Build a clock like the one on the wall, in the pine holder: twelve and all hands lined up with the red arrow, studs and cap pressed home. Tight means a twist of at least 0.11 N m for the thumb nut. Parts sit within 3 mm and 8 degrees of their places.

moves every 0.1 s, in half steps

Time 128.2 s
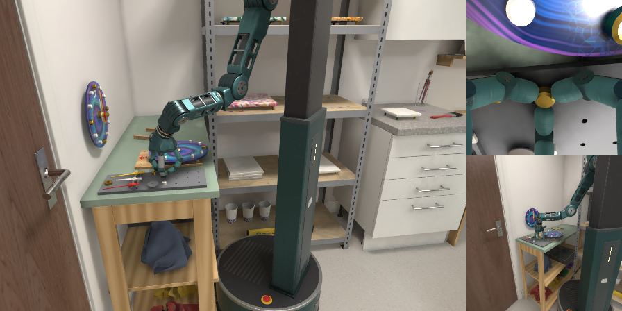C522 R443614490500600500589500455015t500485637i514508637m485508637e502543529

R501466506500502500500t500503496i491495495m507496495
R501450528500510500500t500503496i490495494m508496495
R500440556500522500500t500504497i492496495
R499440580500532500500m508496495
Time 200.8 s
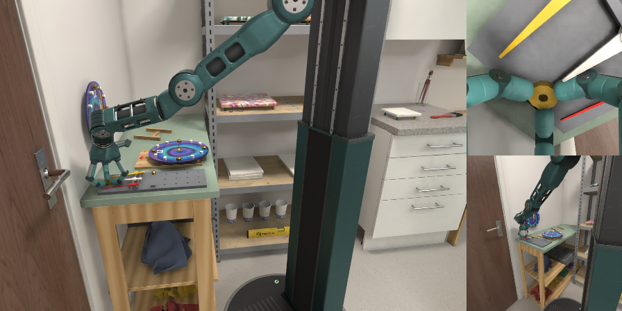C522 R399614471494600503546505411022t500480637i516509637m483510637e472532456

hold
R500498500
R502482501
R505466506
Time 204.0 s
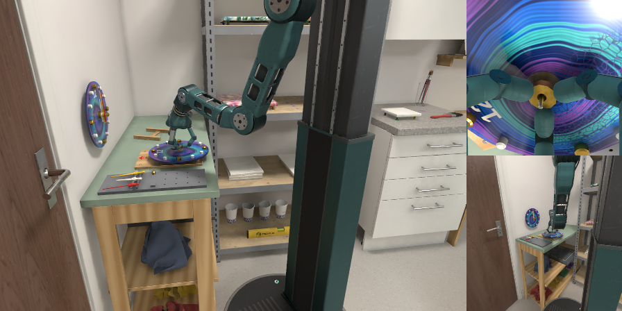C522 R448605532493600503566507425021t500480636i516509636m484509636e515560478

Ri496496497m504495497
Ri497496498m504495497
Ri497496498m504495497
Ri496496497m504495496
R500500500500528500500i496496497m504495496
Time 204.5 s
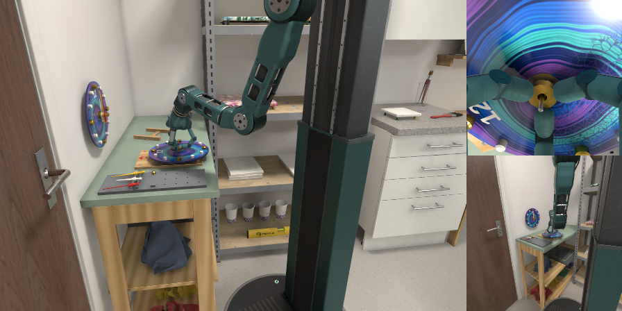C522 R448606532493600503566507425021t500480636i516509636m484509636e515560478

R501500498498570499500i496495497m504495496
R500502497498598499500t500505498i496495497m505494496
R497502498501610498500t500506497i495495496m506494495
R497502498501614498500i494494496m506493495
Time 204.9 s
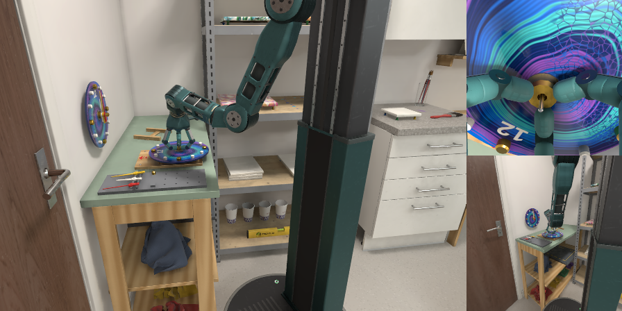C522 R448606532496600506507506400021t500480636i516509636m484509636e508557478

R497502498500616500500t500505497i494494496m506493495
R497502498500616500500i494494496m506493495
R497502498498616499500i495494496m506493495
R498500499498592499500t500506497i495494496m506493495
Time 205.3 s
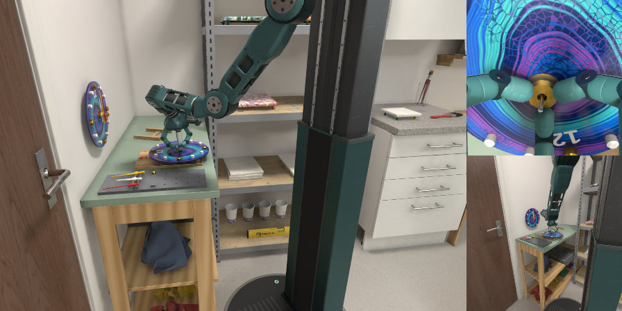C522 R447606532502600507427506432021t500480636i515509636m484509636e491546485

R498500499498546499500i495494496m506493495
R500500497500514500500i495494496m506493495
Rt500505497i495494496m506493495
Rt500506497i495494496m506493495
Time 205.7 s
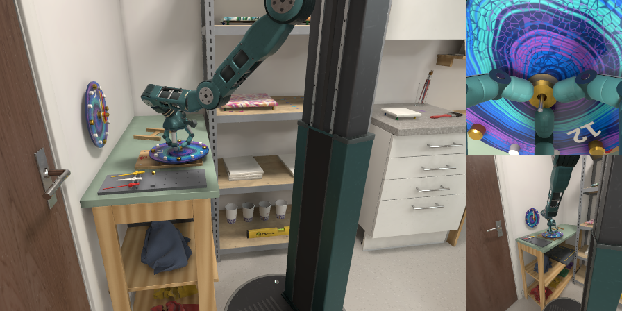C522 R447606532504600507415507449021t500480636i515509636m484509636e488542487

R500500500500500500500i495494496m506493495
Ri495494496m506493495
Ri495494496m506493495
Ri495494496m506493495
Ri495494496m506494495
R500500497500498500500t500503499i498497498m503497498
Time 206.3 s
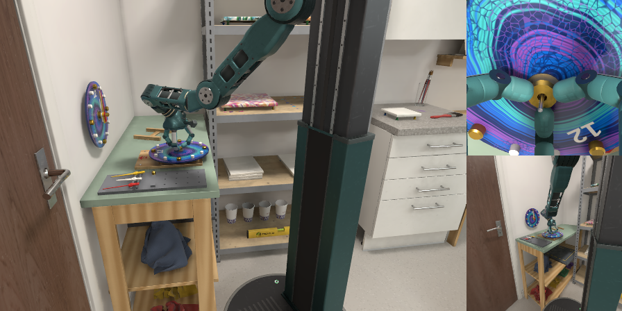C522 R447606532504600507415507449021t500480636i515509636m484509636e487542488

R500500497499494502500t500499500i500500501m500500501
R500502497497464500500i501501500m499501500
R500504497496422502500t500498500i502501500m498501500
R498504499496394502500t500497500i503502500m497502500
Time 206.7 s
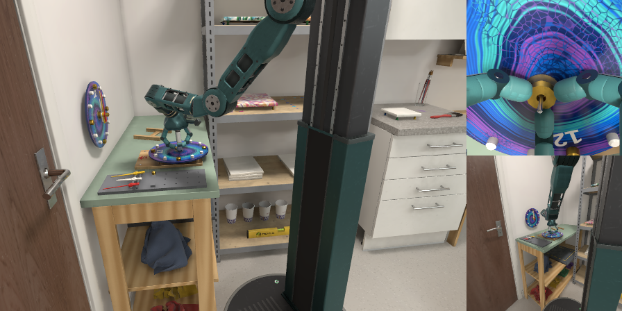C522 R447606531502600506433505426023t500479635i516509636m483510636e493547484

R500504500496386499500
R499504502496384499500t500498500
R499504502496386499500
R502502501498388499500
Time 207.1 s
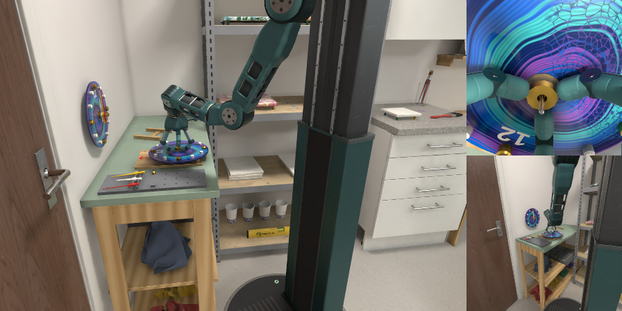C522 R447607531500600501513501401028t500476636i518511636m481511637e506556479

R502500501498390499500i501501500
R502500501498416499500t500501501m499500500
R500500503500460500500
hold
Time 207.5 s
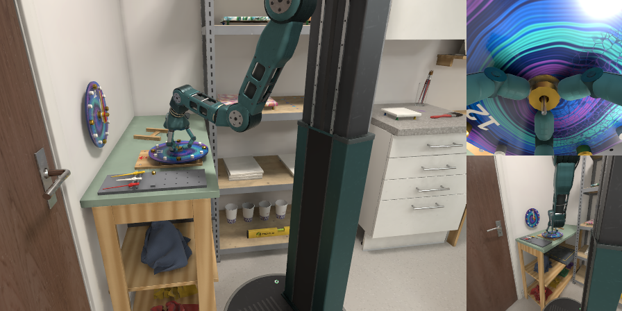C522 R447607532500600501566500425029t500477636i519511636m480511637e511558480

hold
hold
hold
hold
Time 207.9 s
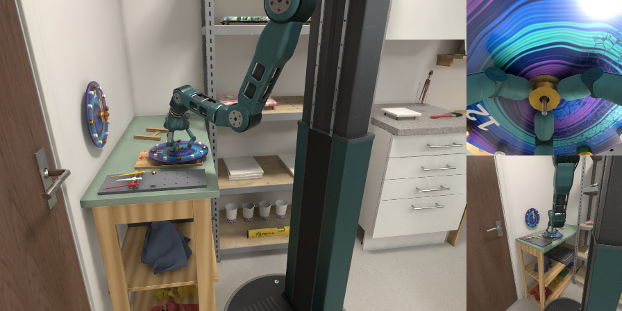C522 R447607532500600500566500425029t500477637i520511636m480511637e512558480

R501500498
R501500498
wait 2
R500500500500506500500t500505500i496498500m504497500
R500500500500518500500
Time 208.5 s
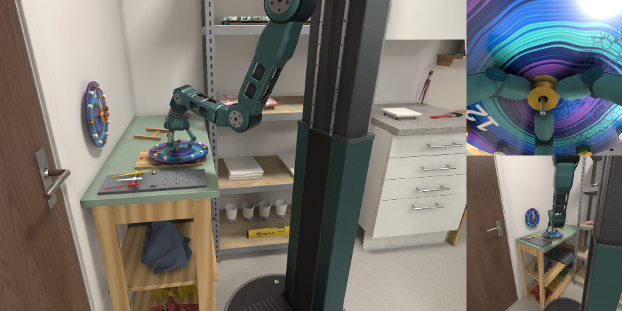C522 R447607531500600500565500424028t500478637i519511636m481511637e512558479

R501500498500556500500t500500499i496498500m505497500
R501500498498594499500t500498500i500500499m505497500
R501500498500610500500t500502499i498499499m501499499
R500500500501614498500t500505498i496498497m503498497
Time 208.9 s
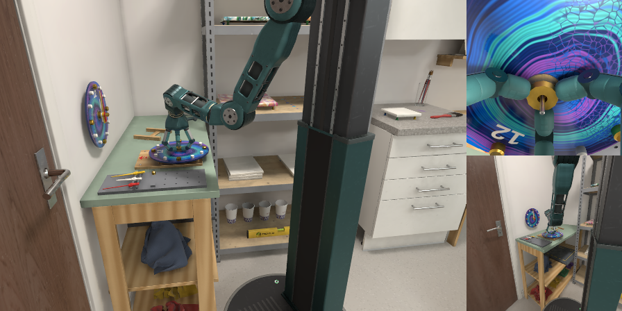C522 R447607531500600499521499402024t500477637i517510636m485509637e505556480

R500500500501614498500
R500500500500614500500
R501500498500614500500i497498499
R501498498498606499500i497498499m503498498
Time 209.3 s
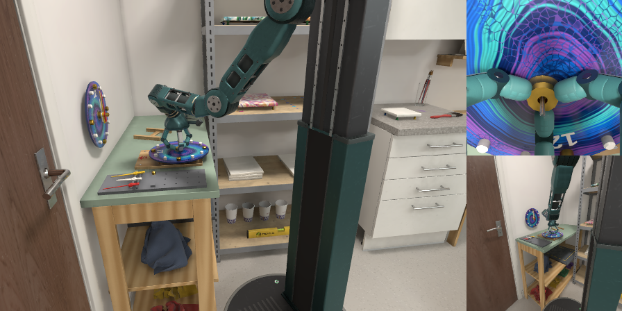C522 R447607532500600500431500428022t500479637i516509636m484509636e492546486

R502498497500566497500
hold
hold
hold
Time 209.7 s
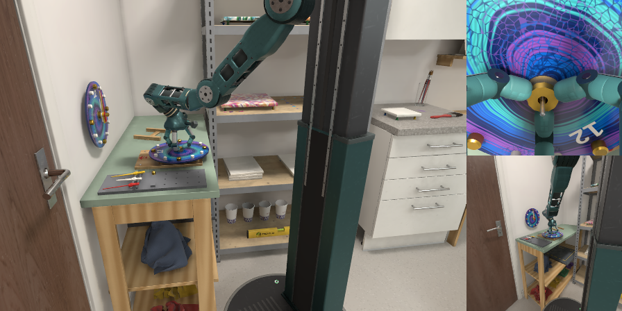C522 R447607532501600500413501451022t500479637i516509636m484509636e488541490

R501498498500500500500i498497498m504497497
hold
hold
hold
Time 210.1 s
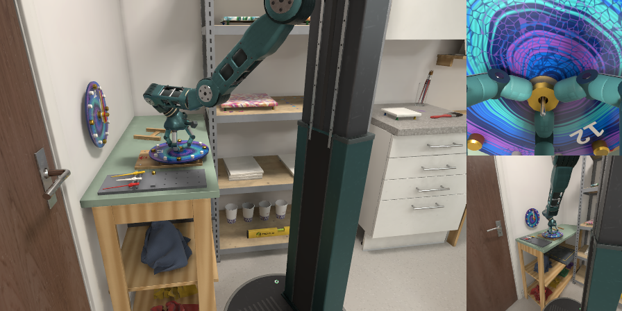C522 R447607532502600500412502452022t500479637i516509636m484509636e487541490

R502500497500492503500t500502499i498498499m502498499
R501500496499484502500t500501500i499500500m501500500
R501500496499476502500t500499500i501500500m499500500
R501500496499464502500t500498500i502501500m499501500
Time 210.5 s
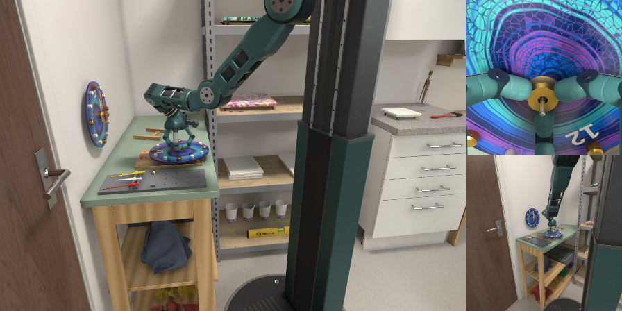C522 R447607532501600500417501444024t500479637i516509636m483510637e489543489

R500500497499436502500m499501499
R498500499500408503500
R500500500500394503500t500499500
R500500500502394501500
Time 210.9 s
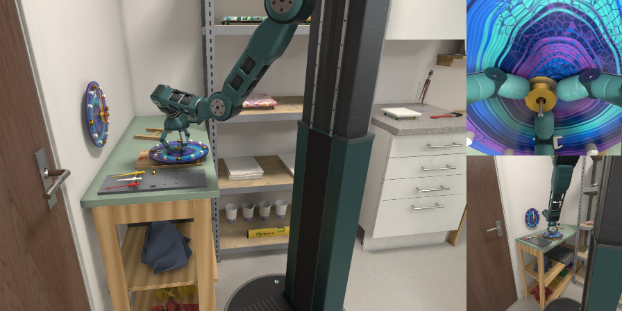C522 R447607531500600499466500406027t500477637i518510636m482511636e498551483

R500500500502394501500t500500499
R502500501500394500500
R502500501500394500500t500501500i501501500m499500500
R502500501502402501500t500501500
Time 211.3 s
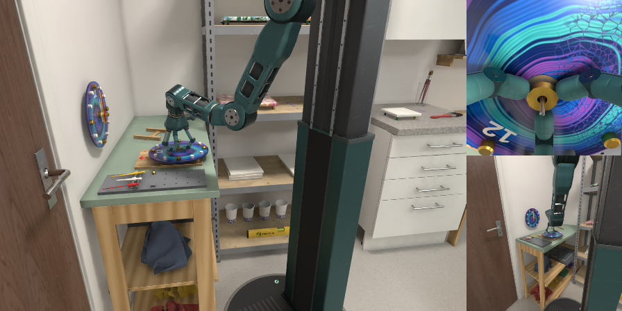C522 R447607531501600500544499410027t500477636i518511636m482511636e509557480

R502500501502440501500
hold
R500500500500496500500
hold
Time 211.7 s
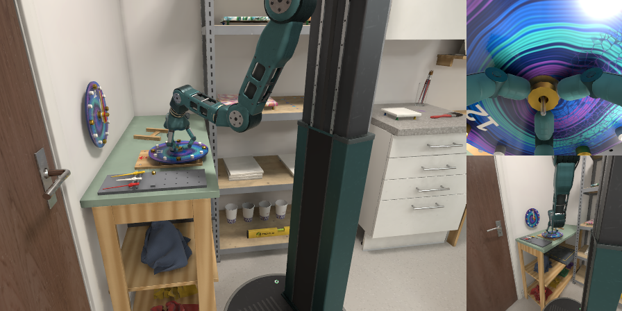C522 R447607532500600501567500425028t500477637i519511636m481511636e512558480

hold
R501500498500508500500t500503500i498499500m502499500
R501500498500520500500t500505500i496498500m504498500
R501502498498556499500t500505500
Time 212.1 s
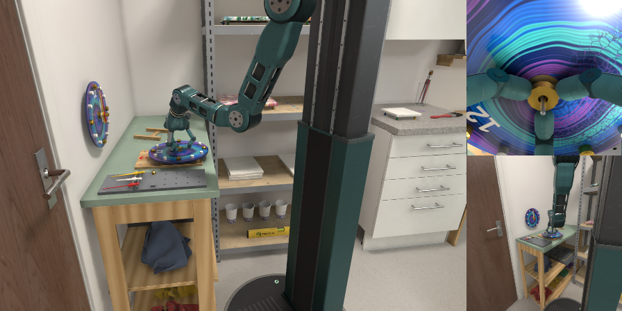C522 R447607532500600501563501423026t500478637i518511636m482511636e511558479

R501502498498592499500t500499500i496497500m504498500
R501502498500610500500t500501499i499499499m501500499
R501502498500614500500t500503497i496498497m503498497
R500500500501616498500t500505497m504498497
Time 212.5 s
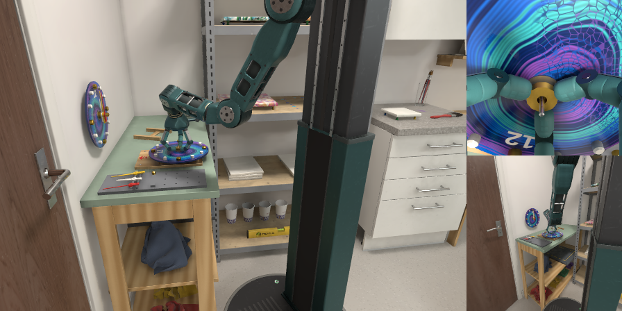C522 R447607531500600500489500401022t500479637i516509636m484509636e502554481

R500500500501614498500
R500500500500614500500t500504498
R501498498500606500500
R501498498500566497500
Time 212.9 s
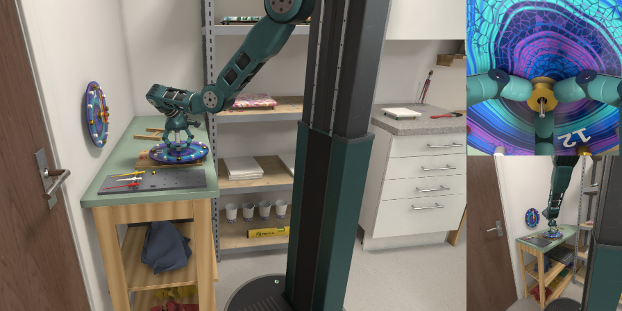C522 R447607532500600500418500442022t500479636i516509636m484509636e490544488

hold
hold
hold
R501498498499494502500t500502499i499499499m502498499
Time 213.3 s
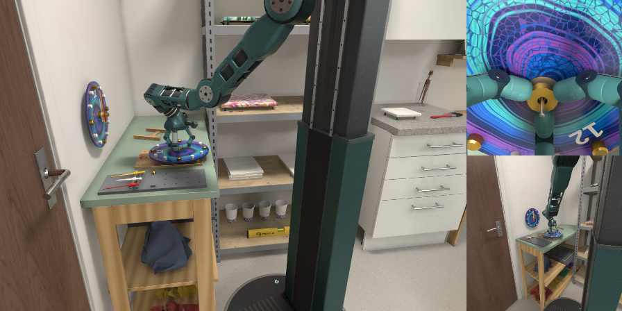C522 R447607532501600500413501451022t500479636i516509636m484509636e488541490

R501500498499486502500t500500499i499500500m501500500
R501500498502478501500t500499500i501500500m499500500
R501500498502466501500t500498500i501501500m498501500
R500500497500436500500i502501500
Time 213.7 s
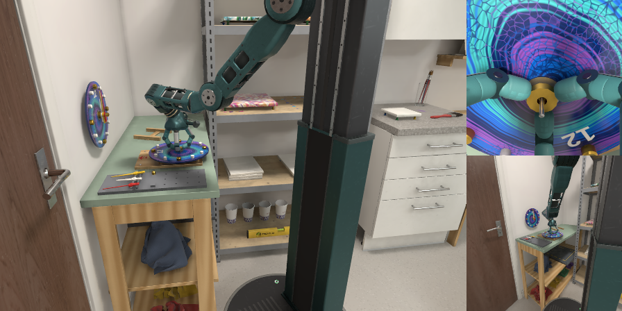C522 R447607532500600500422500437024t500478636i517510636m483510636e490544488

R500500500500408500500
R500500500499396502500
R500498500500396503500
R500500500502394501500
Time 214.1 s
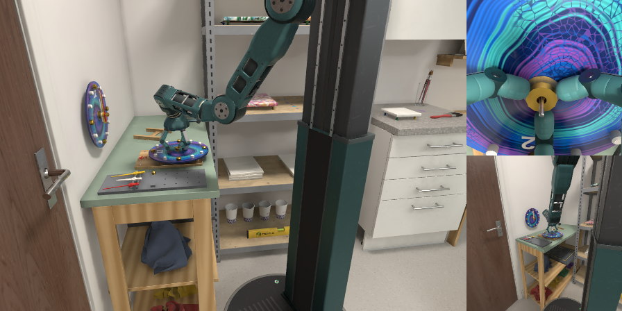C522 R447607531500600499485499401027t500477637i518510636m482511636e501553481

R502500501502394501500
R503500500500396500500i501500500
R502500501502404501500
R500500503502438501500
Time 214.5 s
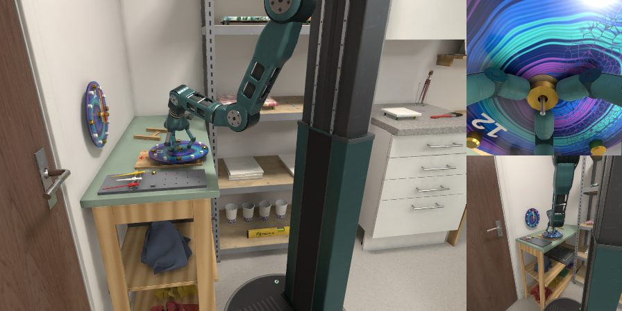C522 R447607532500600500559500419027t500477636i518511636m482511636e511558479

Rm499500500
hold
hold
R501500498500506500500t500505500i496498500m504498500
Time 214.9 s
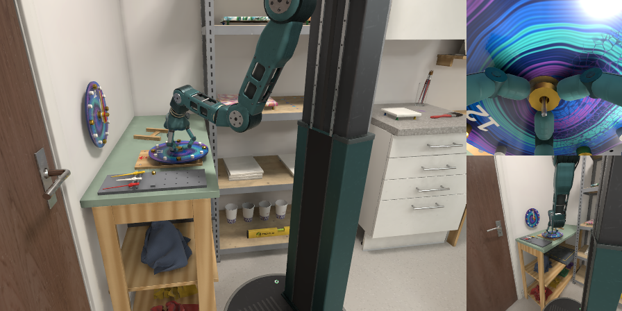C522 R447607532500600501566501425028t500477636i519511636m481511636e512558480

R501500498500518500500
R501500498498556499500t500505500i496498500m504498500
R500502497498594499500t500500499i499500500m501500500
R498502499500610500500t500502498i497498498m503498498
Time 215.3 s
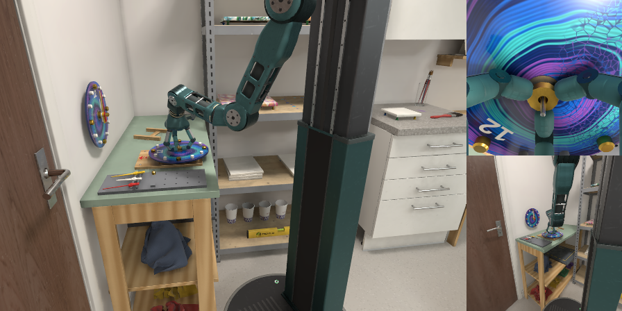C522 R447607532500600500531500405023t500480637i517510637m484509637e508557480

R498502499501614498500t500503498i496497497m504497497
R500500500501616498500t500504498
R500500500500614500500
R500500500500612500500
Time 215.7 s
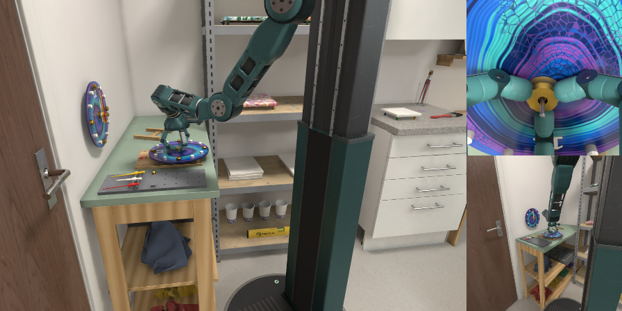C522 R447607532500600500448500415021t500480636i516509636m484509636e496549484

R501500498498606499500
R501498498500566497500
R501498498500524497500
R501500498500504500500i497498498m503498498
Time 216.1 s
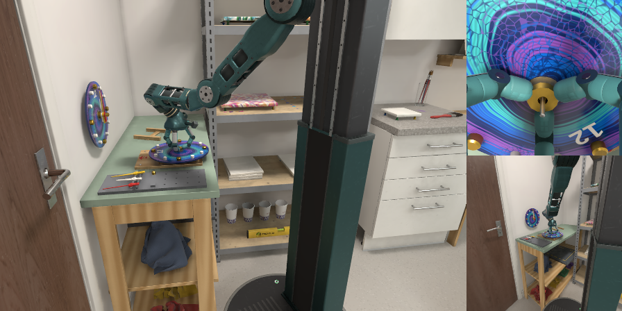C522 R447607532501600500413501451021t500480636i516509636m484509636e488541490

Rm503498498
R501498498500498500500t500502499i498498499m502498499
R501500498500492500500t500501500i499499500m501499500
R501500498500486500500t500499500i501500500m500500499
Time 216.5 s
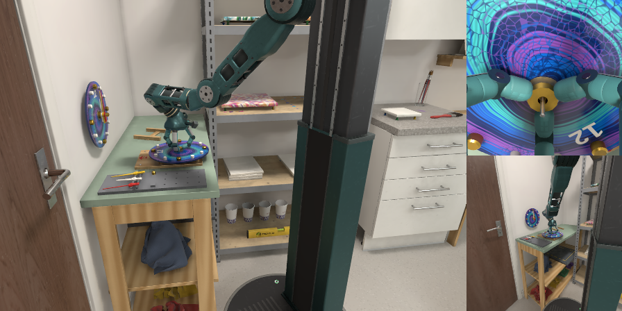C522 R447607532501600500414501449022t500480636i516509637m484509636e488542490

R501500498500478500500t500498500i501501500m499501500
R501500498500466500500t500498500i502501500m498501500
R500500497499438502500
R500500500500410503500
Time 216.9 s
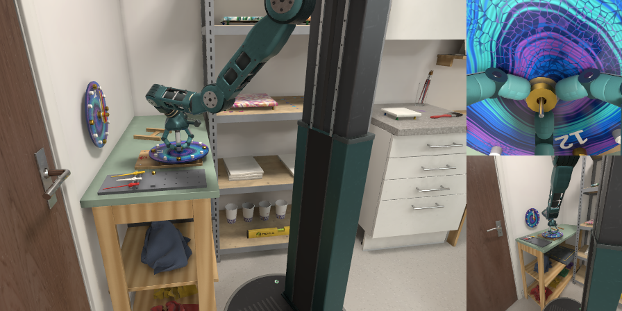C522 R447607531501600499432500426026t500477637i518510637m482510636e492546486

R500500500502396501500
R500500500500394500500t500500499i500500499
R500500500500396500500t500501500i501500500m499501500
R502500501502396501500
